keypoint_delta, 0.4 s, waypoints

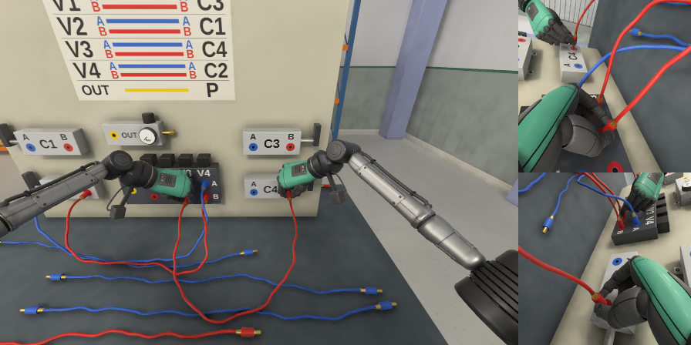R 90 361 546, 3 86 50, -100 0 7, 1, tips 14 35 124, 16 58 125, 7 45 63, -11 44 55, -22 42 51. L -221 381 547, 0 81 58, -100 0 -1, 1, tips 15 -36 124, 17 -59 125, 7 -45 62, -11 -43 55, -22 -42 50. Base. Head 0 22. Camera 501, 0 46 89, 100 0 0

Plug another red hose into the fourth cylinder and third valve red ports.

R501501503496499501505499501t506536481i507467481m500500500r501500500l500500500 L500500501505501500496501500t503484495i502516494m500500501r500501500l500500501 B500500500
